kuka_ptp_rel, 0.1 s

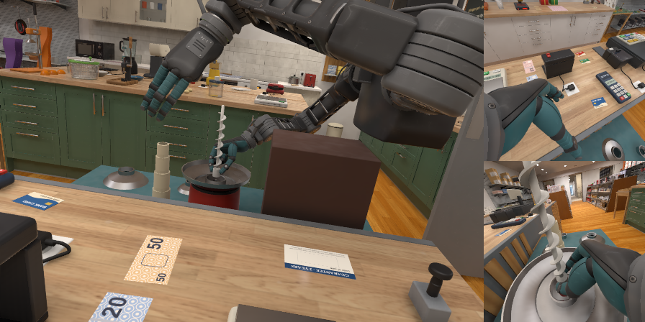R joints 26 38 -59 119 5 -56 104, 491 -11 162, 19 65 -73, 96 -28 1, 10, tips 15 29 124, 16 62 125, 6 45 62, -10 44 56. L joints 102 70 -86 114 -110 91 -45, 561 343 435, 46 -40 -80, -20 -92 34, 96, tips 15 12 123, 21 -106 124, 4 -106 125, -13 -107 122. Torso joints 374. Base. Camera 370 945 523, 4 -95 -32, -99 -8 12

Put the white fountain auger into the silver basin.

R: PTP_REL {A1 0.13, A2 -0.09, A3 -0.17, A4 -0.27, A5 0.23, A6 0.10, A7 -0.30}
R: GRIP(0.0)
